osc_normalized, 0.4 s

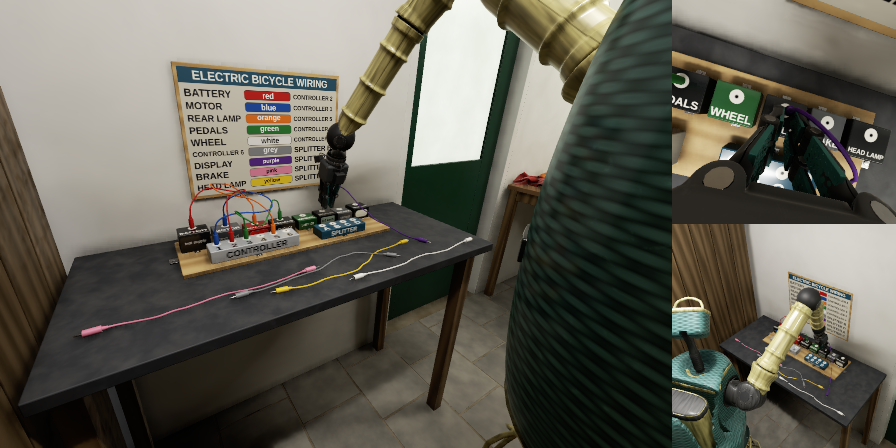R 802 -404 99, 30 -11 -95, -37 -93 -1, 12. Base. Camera 194 378 408, 54 -75 -37, -80 -59 3

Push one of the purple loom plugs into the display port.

[0.008, 0.015, -0.040, 0.003, -0.043, -0.001, 1.00, 0.000, 0.000, 0.000]
